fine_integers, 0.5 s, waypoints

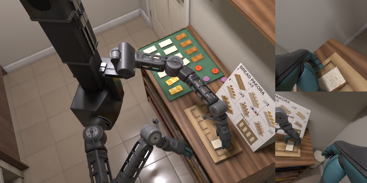R 451 -251 1134, 0 0 -100, 100 0 0, 96, tips 15 -12 123, 21 106 124, 4 106 125, -13 107 122. L 668 -61 866, 1 0 -100, -48 88 0, 63, tips 15 -8 125, 24 -86 126, 6 -85 126, -10 -41 66. Base. Camera 541 -691 2404, -23 49 -84, 97 21 -14
45145,-25140,113440,-22213,-22212,-4,9600,1493,-1205,12306,2112,10566,12424,394,10633,12532,-1255,10669,12162,66765,-6123,86572,-7720,30368,-29,6262,1466,-785,12466,2401,-8559,12559,642,-8534,12566,-996,-4066,6559,0,0,0

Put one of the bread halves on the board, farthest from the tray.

45133,-25147,113443,-22210,-22211,-5,9600,1492,-1200,12307,2112,10562,12425,393,10631,12533,-1256,10666,12164,66786,-6114,83897,-7740,30447,18,4970,1472,-1483,12470,2401,-7810,12559,640,-7752,12571,-994,-4068,6494,-1,0,0
